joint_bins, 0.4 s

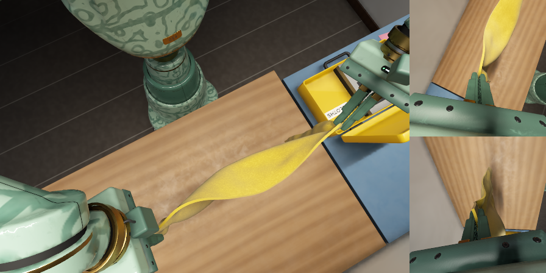R joints 125 39 -120 83 134 -81 -28, 572 -243 473, 29 12 -95, -96 4 -28, 3. L joints 117 37 -110 84 135 -64 152, 577 135 479, 31 -46 -83, -95 -14 -28, 3. Torso joints 453. Base. Camera 545 -128 874, -17 10 -98, 51 86 -1

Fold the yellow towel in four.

115 134 152 129 118 112 139 0 121 130 141 127 123 119 134 2 118 128 128 128
